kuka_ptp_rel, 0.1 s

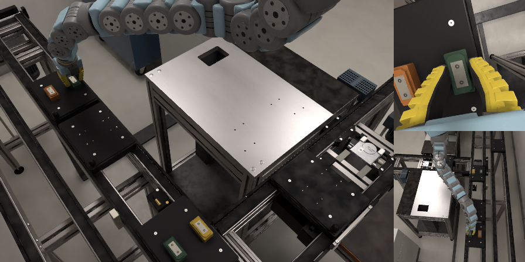R joints 37 27 -18 -2 -16 -21 -137, 832 -170 907, 22 -17 -96, -63 -77 0, 28. Torso joints 339. Base. Camera 185 653 1800, 13 -60 -79, -98 -20 -1

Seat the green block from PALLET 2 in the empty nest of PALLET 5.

PTP_REL {A1 -0.14, A2 -0.03, A3 0.10, A4 0.06, A5 0.00, A6 -0.04, A7 -0.11}
GRIP(56.5)
